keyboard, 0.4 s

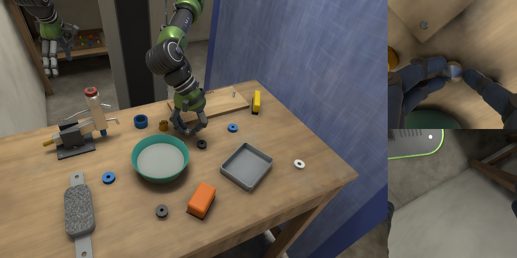R -424 457 755, 0 98 -18, 3 -18 -98, 126, tips 0 -75 146, 12 74 147, -12 74 147. L 14 534 544, 0 100 0, 95 0 -32, 18, tips 0 20 145, 12 -15 146, -12 -15 146. Camera 563, 4 70 71, 100 -6 0

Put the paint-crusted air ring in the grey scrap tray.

L> a6 r83 e5 z22 thumb 0 9 1 index 0 -11 0 middle 0 -12 1
